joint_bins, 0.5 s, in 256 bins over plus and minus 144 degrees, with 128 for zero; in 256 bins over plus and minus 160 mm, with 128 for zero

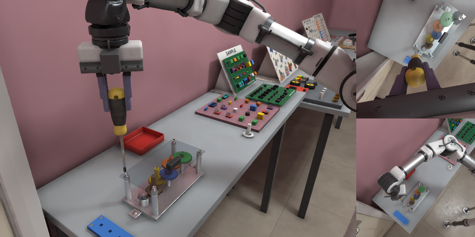R joints -21 112 -84 79 -70 101 -49, 490 501 1059, 1 -2 -100, -46 -89 1, 31. Torso joints 590. Base. Camera 12 692 1275, 73 -52 -44, -58 -82 1

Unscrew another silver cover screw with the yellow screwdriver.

128 130 124 127 132 126 182 50 129 128 128 128
